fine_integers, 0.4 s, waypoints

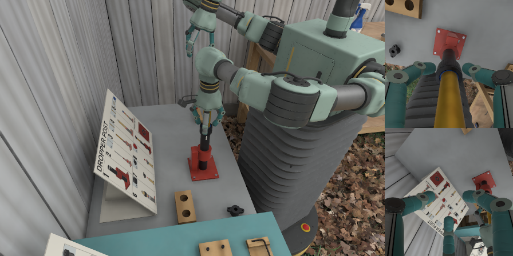R 355 -303 410, 29 -8 -95, -9 99 -10, 50, tips 0 -33 146, 29 16 146, -29 16 146. L 417 -94 236, 0 0 -100, 39 -92 0, 49, tips 0 33 146, 28 -16 146, -28 -17 146. Base. Camera 797 452 799, -38 -65 -66, -87 49 3
35472,-30267,40963,-1445,28452,-1311,5019,0,-3320,14598,2873,1642,14619,-2874,1621,14630,41725,-9432,23647,-30768,-6306,63,4890,0,3270,14627,2832,-1567,14637,-2774,-1650,14648,0,0,0

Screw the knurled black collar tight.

35478,-30265,40957,-1444,28451,-1312,4943,0,-3329,14596,2798,1650,14609,-2793,1606,14618,41726,-9425,23499,-23336,-21003,27,4850,0,3237,14623,2730,-1458,14627,-2728,-1645,14641,33,52,-12
